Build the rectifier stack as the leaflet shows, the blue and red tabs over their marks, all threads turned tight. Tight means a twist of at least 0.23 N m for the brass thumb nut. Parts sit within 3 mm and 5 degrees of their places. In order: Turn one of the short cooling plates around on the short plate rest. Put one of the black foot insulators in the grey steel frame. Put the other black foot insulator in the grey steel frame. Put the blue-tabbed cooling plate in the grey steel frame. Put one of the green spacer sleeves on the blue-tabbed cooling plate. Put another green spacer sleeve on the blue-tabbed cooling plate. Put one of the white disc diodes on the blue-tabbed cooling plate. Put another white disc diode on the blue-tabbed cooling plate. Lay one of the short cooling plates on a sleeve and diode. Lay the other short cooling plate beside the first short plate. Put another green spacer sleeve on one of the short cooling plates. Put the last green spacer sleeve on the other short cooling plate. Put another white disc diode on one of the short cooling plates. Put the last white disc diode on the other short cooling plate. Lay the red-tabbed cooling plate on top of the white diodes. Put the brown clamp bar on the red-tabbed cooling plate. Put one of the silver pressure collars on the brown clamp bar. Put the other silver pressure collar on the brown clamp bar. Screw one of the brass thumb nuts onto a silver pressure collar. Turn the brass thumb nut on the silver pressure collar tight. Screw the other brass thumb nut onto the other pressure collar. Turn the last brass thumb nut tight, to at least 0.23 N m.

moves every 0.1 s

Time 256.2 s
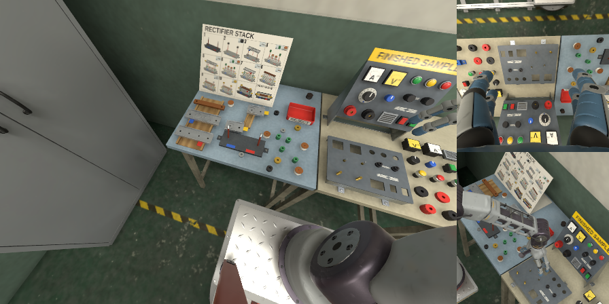C561 R629574303500600500405500532126t518426647i518574647m482574647r482426647e567465249

hold
B500500505
B500500516
B500500525
B500500522
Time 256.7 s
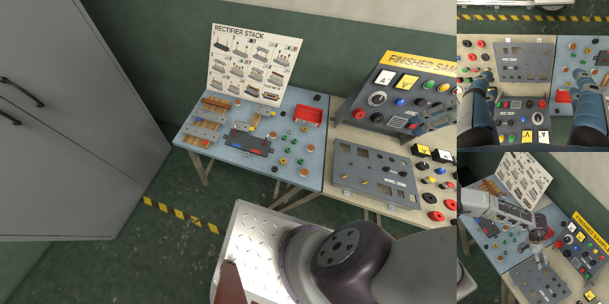C561 R629574303500600500405500532126t518426647i518574647m482574647r482426647e568465249

hold
hold
hold
hold
hold
hold
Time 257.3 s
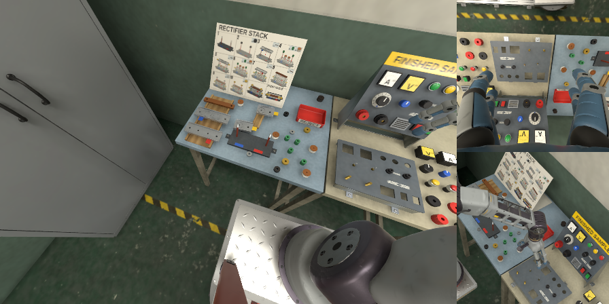C561 R629574303500600500405500532126t518426647i518574647m482574647r482426647e567465250

R500501501e502497501
Re505494502
Re507490502
Re509488502
Re510487502
